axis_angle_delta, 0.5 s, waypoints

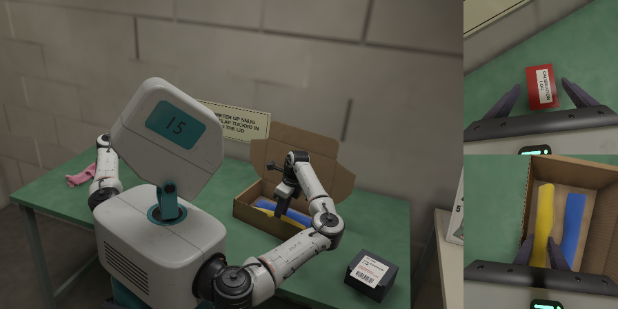R 552 -60 54, -1 15 -99, 100 7 0, 36. L 631 570 51, 44 -6 -90, -12 -99 1, 109. Camera -456 -604 901, 70 54 -47, 63 -77 5

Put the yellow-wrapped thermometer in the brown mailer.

right position: 1.1 0.0 -1.5; rotation: 0.78 0.15 0.61 0.1; gripper: 3.2
left position: 0.4 0.1 -1.8; rotation: 0.97 0.25 0.01 0.5; gripper: 10.6
